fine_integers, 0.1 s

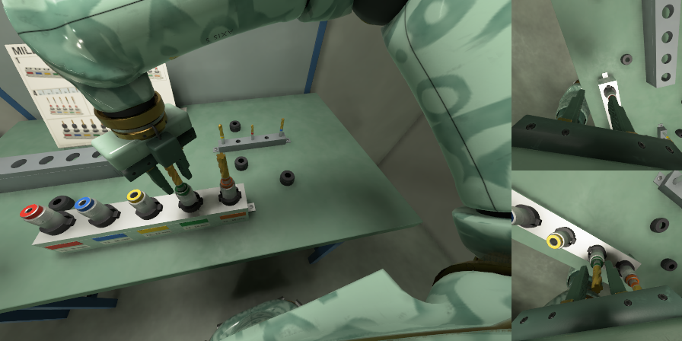R 415 55 165, -1 0 -100, 57 -82 0, 31. L 431 394 248, 1 0 -100, 81 -59 1, 43. Base. Camera 195 -24 420, 59 -20 -78, -32 -95 0
41470,5526,16513,-29970,-9335,96,3113,43091,39447,24846,27952,14263,68,4338,0,0,0

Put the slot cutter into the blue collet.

41499,5452,17561,-29966,-9335,99,3113,43118,39430,24836,27955,14263,66,4338,2,-2,-1
